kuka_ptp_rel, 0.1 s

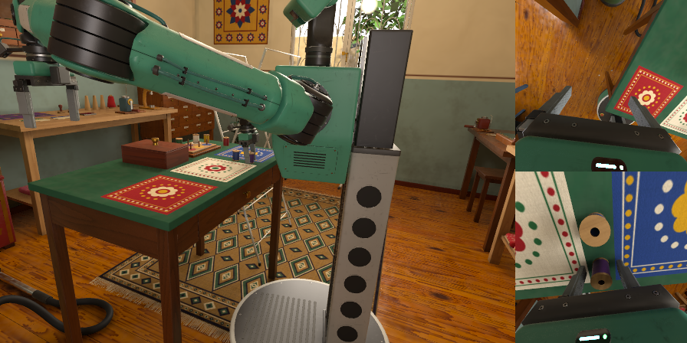R joints 92 87 -109 138 -95 82 -119, 321 -353 797, -13 2 -99, -16 -99 0, 58. L joints 116 50 -103 89 -74 98 -142, 619 352 1040, 0 0 -100, 0 -100 0, 110. Torso joints 519. Base. Camera 26 936 1148, 19 -94 -29, -98 -21 4

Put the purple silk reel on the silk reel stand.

R: GRIP(51.5)
